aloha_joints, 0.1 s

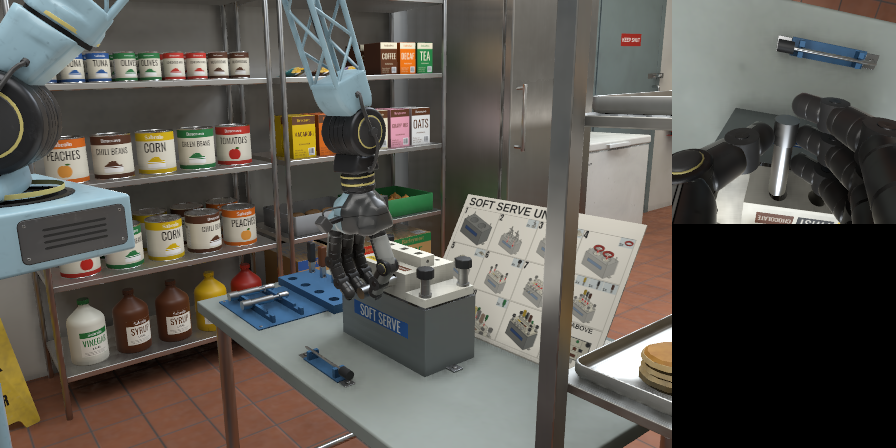R joints 33 37 10 125 -20 16 -92, 556 -215 169, 7 -2 -100, 7 100 -1, 18, tips 0 -21 176, 30 15 178, 0 20 180, -30 18 178. Torso joints 615. Base. Camera -203 -892 527, 69 68 -23, 70 -72 -3
[0.569, 0.644, 0.178, 2.176, -0.345, 0.274, -1.602, 0.12, 0.000, -0.021, 0.176, 0.030, 0.015, 0.178, 0.000, 0.020, 0.180, -0.030, 0.018, 0.178, 0.615, 0.000, 0.000, 0.000]

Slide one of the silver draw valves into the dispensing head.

[0.569, 0.644, 0.177, 2.176, -0.345, 0.274, -1.602, 0.01, 0.000, -0.001, 0.167, 0.030, 0.006, 0.174, 0.000, 0.012, 0.175, -0.030, 0.006, 0.174, 0.615, 0.000, 0.000, 0.000]
